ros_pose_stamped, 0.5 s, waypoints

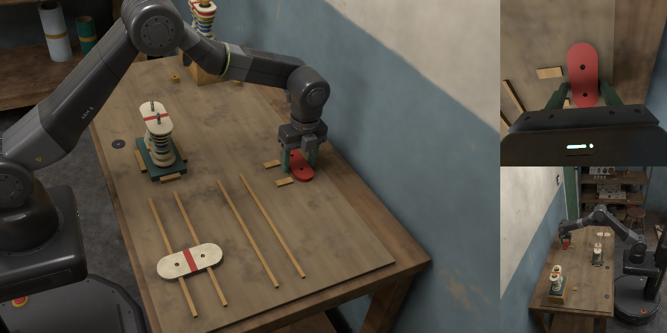R 719 -56 28, 0 0 -100, 100 2 0, 64. Camera 250 -843 823, 29 69 -67, 93 -36 4
pose: {position: {x: 0.7186, y: -0.0563, z: 0.0281}, orientation: {x: 0.701, y: 0.713, z: 0.000, w: 0.000}}
gripper: {position: 0.0636}

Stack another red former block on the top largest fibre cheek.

pose: {position: {x: 0.7158, y: -0.0553, z: 0.0481}, orientation: {x: 0.701, y: 0.713, z: 0.001, w: 0.001}}
gripper: {position: 0.0362}
